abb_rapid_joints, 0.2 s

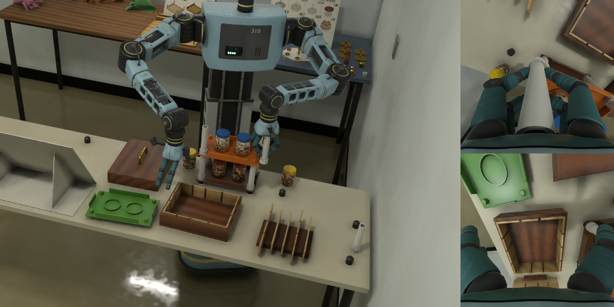R joints 81 49 -101 84 86 -71 -118, 518 -283 144, 0 0 -100, -89 45 0, 112, tips 19 -90 116, 19 90 116, -19 90 116, -19 -90 117. L joints 72 22 -82 92 -107 91 -19, 465 41 204, 0 0 -100, 5 -100 0, 16, tips 18 16 131, 19 -17 131, -19 -6 127, -19 7 127. Torso joints 798. Base. Camera 1979 -381 1247, -81 16 -56, 13 99 9
T_ROB_R: MoveAbsJ [80.6,49.4,-101.4,83.6,85.8,-70.8,-117.5], vmax, fine, tool0;
T_ROB_R: g_MoveTo 111.7;
T_ROB_R: Set_thumb [18.6,-90.2,116.1];
T_ROB_R: Set_index [18.6,90.0,116.4];
T_ROB_R: Set_middle [-18.6,89.8,116.4];
T_ROB_R: Set_ring [-18.6,-89.6,116.7];
T_ROB_L: MoveAbsJ [71.6,22.2,-81.9,91.7,-107.2,91.4,-19.3], vmax, fine, tool0;
T_ROB_L: g_MoveTo 16.3;
T_ROB_L: Set_thumb [18.5,15.9,130.6];
T_ROB_L: Set_index [18.6,-16.5,130.9];
T_ROB_L: Set_middle [-18.6,-5.7,127.4];
T_ROB_L: Set_ring [-18.6,6.9,127.4];
Set_torso [798.0];
Set_base [0.0,0.0,0.0];

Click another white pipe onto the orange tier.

T_ROB_R: MoveAbsJ [79.6,50.4,-101.7,83.4,85.0,-69.4,-122.2], vmax, fine, tool0;
T_ROB_R: Set_thumb [18.6,-89.4,116.5];
T_ROB_R: Set_index [18.6,89.9,116.6];
T_ROB_R: Set_middle [-18.6,90.1,116.7];
T_ROB_R: Set_ring [-18.6,-89.9,116.4];
T_ROB_L: MoveAbsJ [70.3,19.3,-81.9,95.3,-108.2,92.4,-5.7], vmax, fine, tool0;
T_ROB_L: g_MoveTo 1.8;
T_ROB_L: Set_thumb [18.5,5.6,126.8];
T_ROB_L: Set_index [18.6,-0.4,124.8];
T_ROB_L: Set_middle [-18.6,-1.1,125.5];
T_ROB_L: Set_ring [-18.6,2.2,125.4];
Set_base [0.1,0.0,0.0];
